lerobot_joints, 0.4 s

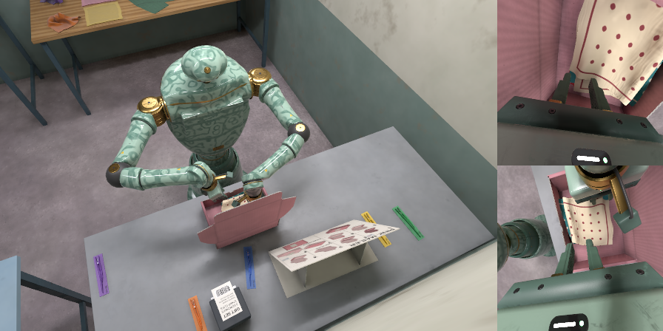R joints 100 39 -83 108 -108 92 -48, 477 -84 986, 0 36 -93, 100 -1 0, 23. L joints 94 13 -93 83 105 -97 10, 554 25 870, 16 -1 -99, -99 2 -16, 35. Torso joints 265. Base. Camera 1023 -211 2039, -50 22 -84, 39 92 1
{"right_j1.pos": 100.3, "right_j2.pos": 39.0, "right_j3.pos": -82.5, "right_j4.pos": 108.1, "right_j5.pos": -108.2, "right_j6.pos": 92.3, "right_j7.pos": -48.2, "right_grip.pos": 21, "left_j1.pos": 94.3, "left_j2.pos": 13.5, "left_j3.pos": -93.4, "left_j4.pos": 83.1, "left_j5.pos": 105.2, "left_j6.pos": -97.2, "left_j7.pos": 9.7, "left_grip.pos": 32, "t1.pos": 264.5, "forward.pos": 0.0, "left.pos": 0.0, "turn_left.pos": 0.0}

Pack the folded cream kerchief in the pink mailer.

{"right_j1.pos": 100.2, "right_j2.pos": 39.0, "right_j3.pos": -82.5, "right_j4.pos": 108.1, "right_j5.pos": -108.1, "right_j6.pos": 92.2, "right_j7.pos": -48.3, "right_grip.pos": 21, "left_j1.pos": 93.9, "left_j2.pos": 13.5, "left_j3.pos": -93.4, "left_j4.pos": 82.9, "left_j5.pos": 104.2, "left_j6.pos": -96.7, "left_j7.pos": 9.3, "left_grip.pos": 32, "t1.pos": 264.6, "forward.pos": 0.0, "left.pos": 0.0, "turn_left.pos": 0.0}
